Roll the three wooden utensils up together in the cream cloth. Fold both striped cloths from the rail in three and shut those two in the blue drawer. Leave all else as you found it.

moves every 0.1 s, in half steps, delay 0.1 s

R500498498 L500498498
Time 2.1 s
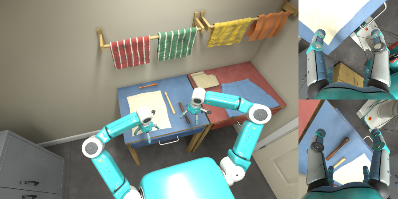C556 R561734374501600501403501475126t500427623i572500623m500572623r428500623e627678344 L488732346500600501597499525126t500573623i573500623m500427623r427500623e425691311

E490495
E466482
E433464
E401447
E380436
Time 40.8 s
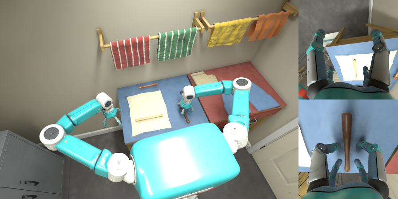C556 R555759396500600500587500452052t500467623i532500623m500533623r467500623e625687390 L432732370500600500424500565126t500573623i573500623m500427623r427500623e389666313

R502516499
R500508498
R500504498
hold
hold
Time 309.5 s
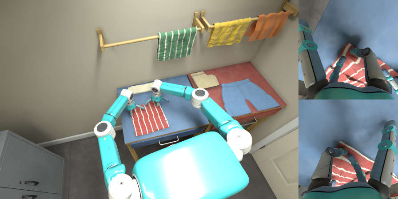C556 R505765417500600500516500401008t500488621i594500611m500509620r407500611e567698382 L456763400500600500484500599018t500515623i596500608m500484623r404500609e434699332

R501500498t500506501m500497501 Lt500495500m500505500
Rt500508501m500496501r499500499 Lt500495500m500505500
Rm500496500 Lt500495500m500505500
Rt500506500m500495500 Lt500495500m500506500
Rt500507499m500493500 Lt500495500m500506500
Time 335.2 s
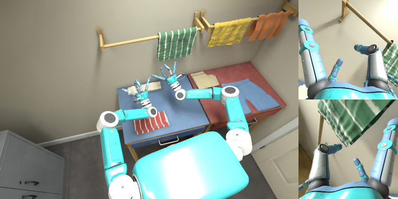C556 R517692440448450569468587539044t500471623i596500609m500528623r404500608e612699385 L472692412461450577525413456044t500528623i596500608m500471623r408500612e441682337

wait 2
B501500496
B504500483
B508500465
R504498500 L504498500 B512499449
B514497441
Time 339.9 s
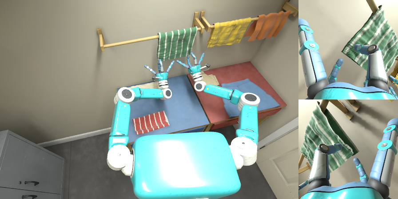C556 R562684457471450582482587546044t500471623i596500609m500528623r404500608e632695369 L511684446486450586510413451044t500528623i596500608m500471623r408500612e459678372

hold
hold
R498496500 L500496500
R496496504 L498492502
R494492508 L498490504
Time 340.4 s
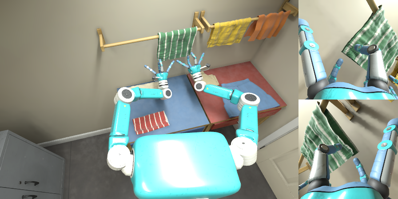C556 R561684457471450582482587546044t500471623i596500609m500528623r404500608e632695369 L511684446486450586510413451044t500528623i596500608m500471623r408500612e459678372

R494490508 L496486506
R496488506 L496484504
R498486502 L496482502
R498486500 L498484500
R500488498 L500488500
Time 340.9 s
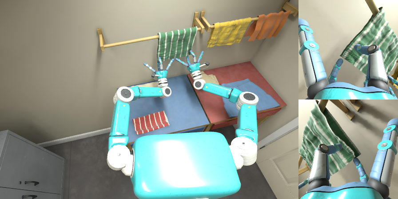C556 R560682459471450582482587546044t500471623i596500609m500528623r404500608e630695370 L510681448486450586510413451044t500528623i596500608m500471623r408500612e459677372

R500492498 L500492498
R500494498
L500496498
hold
hold
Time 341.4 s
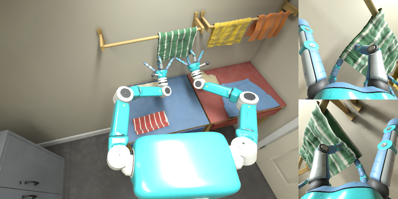C556 R560681460471450582482587546044t500471623i596500609m500528623r404500608e630694371 L510680448486450586510413451044t500528623i596500608m500471623r408500612e458676372

hold
hold
Rt500504500m500496500 Lt500496500m500503500
Rt500505500m500495500 Lm500504500
Rm500495500 Lt500496500m500504500
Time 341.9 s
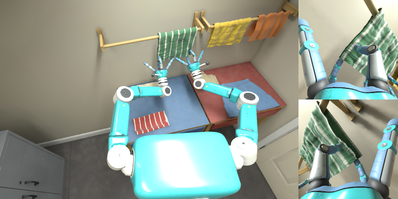C556 R560681460471450582482587546040t500473623i596500609m500527623r404500608e630694371 L510680448486450586510413451041t500526623i596500608m500472623r408500612e458676372

Rt500505500m500495500 Lt500496500m500504500
Rt500505500m500495500 Lt500496500m500504500
Rt500505500m500495500 Lt500496500m500504500
Rt500505500m500495500 Lt500496500m500504500
Rt500505500m500495500 Lt500496500m500504500
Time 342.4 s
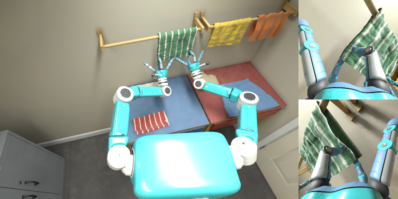C556 R560681460471450582482587546026t500481623i596500609m500520623r404500608e630694371 L510680448486450586510413451029t500520623i596500608m500478623r408500612e458676372

Rt500505500m500495500 Lt500496500m500504500
Rt500505500m500495500 Lt500496500m500504500
Rt500505500m500495500 Lt500496500m500505500
Rt500505500m500494500 Lt500496500m500505500
Rt500505500m500494500 Lt500496500m500505500
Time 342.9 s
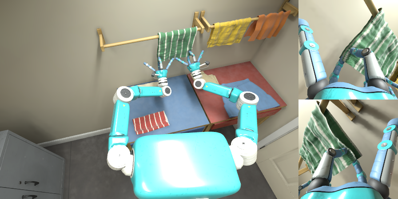C556 R560681460471450582482587546011t500488623i596500609m500513623r404500608e630694371 L510680448486450586510413451017t500514623i596500608m500484623r408500612e458676372

Rt500505500m500494500 Lt500496500m500505500
Rt500505500m500494499 Lt500496500m500505500
Rt500505500m500494499 Lt500496500m500505500
Rt500505500m500493502 Lt500496500m500505500
Rt500506499m500493501 Lt500496500m500505500
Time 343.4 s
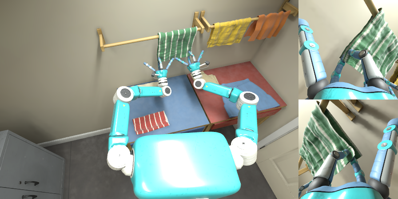C556 R560681460471450582482587546000t500494624i596500609m500507624r404500608e630694371 L510680448486450586510413451004t500508623i596500608m500490623r408500612e458676372

Rm500491499 Lt500496500m500506500
Rt500510494i499500501m500482491r502500502 Lt500495500m500507501
Rt500517489i496500503m500472484r505500504 Lt500494500m500508501
Rt500521485i494500505m500466477 Lt500493499m500509499
Rt500521486r505500504 Lt500493496m500513495
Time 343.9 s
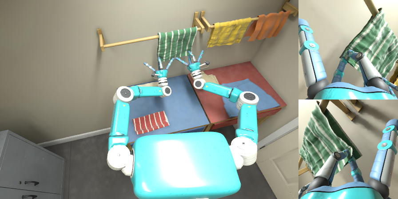C556 R560681460471450582482587546000t500495625i594500611m500505627r406500611e630694371 L510680448486450586510413451000t500505625i596500608m500493628r408500612e458676372

Ri495500504m500467478r505500504 Lt500485491i497500502m500525487r499500499
Ri495500504r505500504 Lt500479486i495500505m500534479r501500501
Ri494500504r506500504 Lt500478485m500535477r504500503
Rr506500504 Li495500504r504500503
Ri497500502r506500504 Li495500504r504500503
